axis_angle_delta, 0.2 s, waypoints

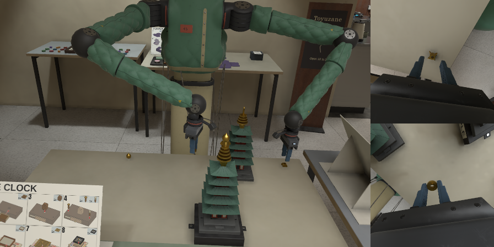R 653 14 198, 1 0 -100, 95 -30 1, 25. L 465 492 60, 0 -1 -100, -99 -10 0, 40. Base. Camera 1816 -13 889, -90 -1 -44, -2 100 3

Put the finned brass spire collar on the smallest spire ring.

right position: -3.3 3.5 4.3; rotation: -0.21 0.97 0.09 0.3; gripper: 1.4
left position: -0.1 0.1 -1.3; rotation: 1.00 0.00 -0.01 0.6
base: 0.0 0.0 0.0
